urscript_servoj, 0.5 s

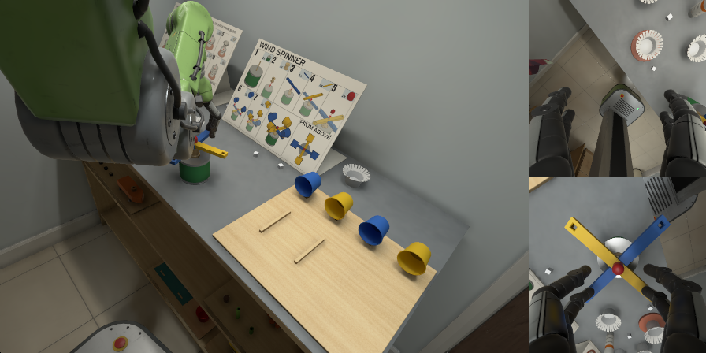R joints -38 18 24 65 129 136 20, 473 105 132, 0 0 -100, -84 55 0, 74, tips 19 -45 147, 18 45 147, -18 45 147, -18 -45 147. L joints 34 -35 89 61 113 156 -151, 374 395 233, 0 0 -100, 64 -77 0, 126, tips 18 74 147, 18 -74 147, -18 -74 147, -18 74 147. Torso joints 806. Base. Camera -10 -399 568, 67 38 -63, 57 -81 12
servoj([-0.6571, 0.3104, 0.4261, 1.1268, 2.2538, 2.3693, 0.3457]) # right
rq_move(106) # right
set_thumb([0.019, -0.045, 0.147]) # right
set_index([0.018, 0.045, 0.147]) # right
set_middle([-0.018, 0.045, 0.147]) # right
set_ring([-0.018, -0.045, 0.147]) # right
servoj([0.5931, -0.6070, 1.5599, 1.0679, 1.9663, 2.7308, -2.6418]) # left
rq_move(0) # left
set_thumb([0.018, 0.074, 0.147]) # left
set_index([0.018, -0.074, 0.147]) # left
set_middle([-0.018, -0.074, 0.147]) # left
set_ring([-0.018, 0.074, 0.147]) # left
set_torso([0.806])
set_base([0.000, 0.000, 0.0000])

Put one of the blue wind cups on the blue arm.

servoj([-0.5456, 0.2497, 0.5231, 1.1640, 2.1488, 2.5112, 0.3076]) # right
set_middle([-0.018, 0.045, 0.146]) # right
set_ring([-0.018, -0.045, 0.146]) # right
servoj([0.5917, -0.6069, 1.5601, 1.0677, 1.9656, 2.7312, -2.6409]) # left
set_base([0.000, 0.000, -0.0001])
